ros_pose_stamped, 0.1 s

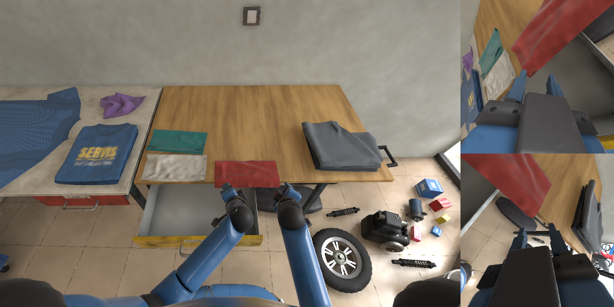R 491 -212 848, 74 -16 -65, 50 -52 70, 46. L 492 3 848, 75 15 -65, -50 -52 -69, 43. Base. Head 0 52. Camera 105 0 1577, 62 0 -78, 0 -100 0
right_pose: {position: {x: 0.4913, y: -0.2125, z: 0.8479}, orientation: {x: 0.808, y: 0.414, z: 0.325, w: 0.265}}
right_gripper: {position: 0.0459}
left_pose: {position: {x: 0.4922, y: 0.0029, z: 0.8482}, orientation: {x: -0.807, y: 0.416, z: -0.327, w: 0.261}}
left_gripper: {position: 0.0434}
base: {forward: 0.0000, left: 0.0000, turn_left: 0.000}
head: {pan: -0.001, tilt: 0.902}

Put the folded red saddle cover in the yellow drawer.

right_pose: {position: {x: 0.4929, y: -0.2068, z: 0.8430}, orientation: {x: 0.771, y: 0.455, z: 0.338, w: 0.290}}
left_pose: {position: {x: 0.4939, y: 0.0098, z: 0.8427}, orientation: {x: -0.769, y: 0.458, z: -0.340, w: 0.289}}
base: {forward: -0.0001, left: -0.0001, turn_left: 0.000}
head: {pan: -0.003, tilt: 0.903}
